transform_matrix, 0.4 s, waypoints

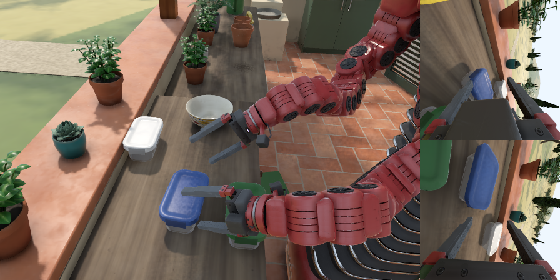R 693 267 127, 80 16 -57, 57 10 82, 80. L 688 472 131, 82 -35 -44, 41 -18 90, 80. Camera 637 890 632, 5 -80 -60, -100 -9 3
right matrix: -0.186 0.566 0.803 0.693 0.983 0.101 0.156 0.267 0.007 0.818 -0.575 0.127; gripper: 0.080
left matrix: 0.396 0.405 0.824 0.688 0.918 -0.180 -0.353 0.472 0.005 0.896 -0.443 0.131; gripper: 0.080

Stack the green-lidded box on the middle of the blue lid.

right matrix: -0.255 0.379 0.890 0.574 0.967 0.088 0.239 0.286 0.012 0.921 -0.389 0.136
left matrix: 0.194 0.369 0.909 0.566 0.981 -0.062 -0.184 0.499 -0.011 0.927 -0.374 0.137
